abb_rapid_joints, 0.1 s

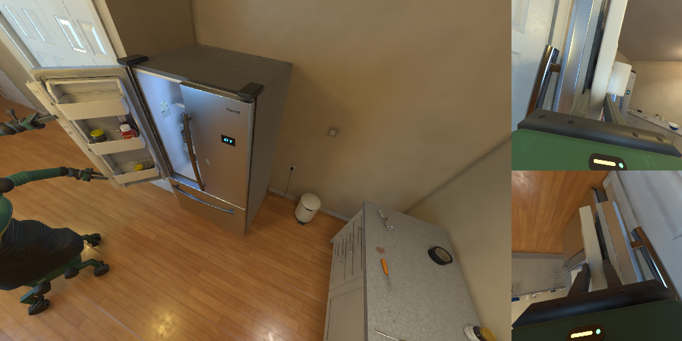R joints -25 65 18 65 84 -52 -66, 730 51 928, 80 -26 -54, 31 95 0, 30. L joints 38 40 87 73 46 -20 90, 732 49 1504, 93 -31 20, -31 -95 0, 30. Torso joints 629. Base. Camera 1015 -1462 2131, 49 49 -72, 76 -64 8
T_ROB_R: MoveAbsJ [-24.7,65.2,18.3,65.0,83.9,-51.6,-65.6], vmax, fine, tool0;
T_ROB_R: g_MoveTo 29.8;
T_ROB_L: MoveAbsJ [38.5,39.8,86.9,73.0,45.7,-19.6,89.5], vmax, fine, tool0;
T_ROB_L: g_MoveTo 29.6;
Set_torso [629.5];
Set_base [0.0,0.0,0.0];

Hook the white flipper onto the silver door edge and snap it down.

T_ROB_R: MoveAbsJ [-24.8,66.2,18.2,63.9,84.0,-51.6,-66.0], vmax, fine, tool0;
T_ROB_R: g_MoveTo 0.0;
T_ROB_L: MoveAbsJ [38.6,40.1,86.8,73.4,45.5,-19.4,89.5], vmax, fine, tool0;
T_ROB_L: g_MoveTo 0.5;
Set_torso [628.6];
